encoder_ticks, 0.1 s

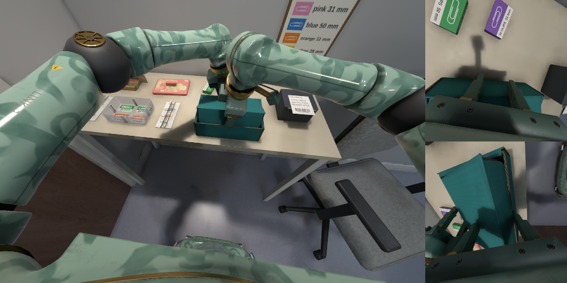R joints 101 18 -82 102 103 -107 26, 545 -3 107, 32 11 -94, -95 0 -32, 77. L joints 109 4 -106 50 130 -75 -117, 681 2 61, 14 -26 -95, -3 -97 26, 51. Torso joints 194. Base. Camera 204 9 434, 56 7 -83, 12 -99 0
3192,2248,1113,3209,3225,829,2344,77,3289,2093,837,2618,3525,1196,714,51,194,0,0,2048

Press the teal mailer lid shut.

3177,2248,1110,3199,3240,836,2334,76,3288,2092,837,2616,3525,1195,713,51,194,0,0,2048
